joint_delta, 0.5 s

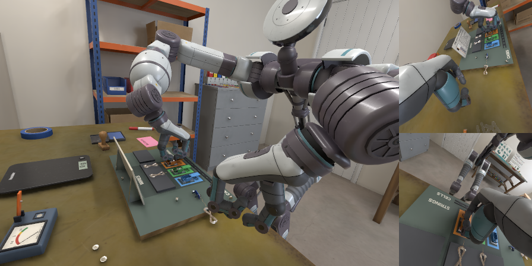R joints 140 26 -123 96 -44 78 59, 626 -60 29, 2 0 -100, -99 13 -2, 0, tips 24 45 134, 27 68 136, 9 55 79. L joints 136 73 -106 107 112 -52 -36, 694 340 106, 0 0 -100, -50 87 0, 3, tips 24 -42 133, 27 -76 136, 9 -54 93. Torso joints 288. Base. Camera 918 526 357, -53 -79 -31, -84 53 9

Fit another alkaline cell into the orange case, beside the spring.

R500500500500500500500503t500496500i499507500m500499512 L500500500500500500500501t500500500i499500500m500500500
